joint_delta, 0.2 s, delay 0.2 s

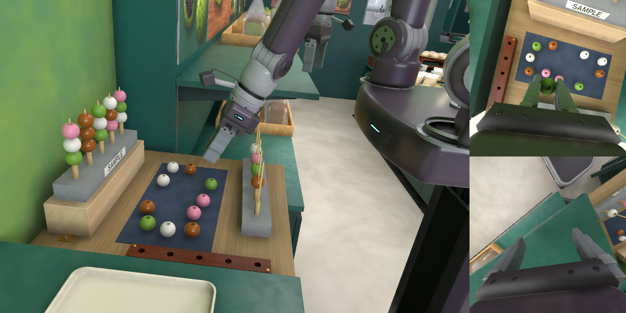R joints 54 -2 20 125 0 37 -28, 219 -404 259, 0 0 -100, 43 90 0, 94. L joints -23 15 45 97 -98 12 -58, 467 65 142, 45 3 -89, 7 -100 0, 30. Torso joints 783. Base. Camera 393 740 450, 3 -91 -42, -99 -8 9

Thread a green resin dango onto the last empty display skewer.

R500499500500501499499500 L437300576645498522557470 B500500500
